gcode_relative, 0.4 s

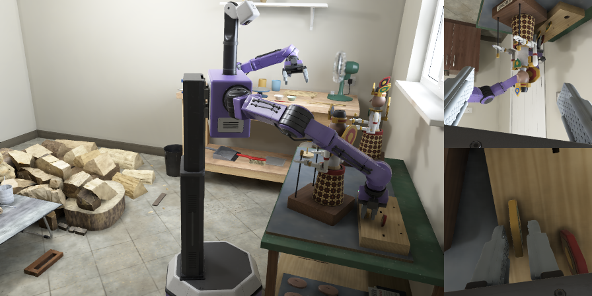R 537 -472 81, 13 31 -94, 92 -38 0, 24. L 420 217 464, -1 -81 -58, 98 -11 14, 94. Base. Camera -114 -1582 750, 8 94 -34, 100 -8 3

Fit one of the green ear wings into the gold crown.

T1 G91 G1 X0.0 Y0.0 Z0.0 A0.0 B0.0 C0.0 S0.0
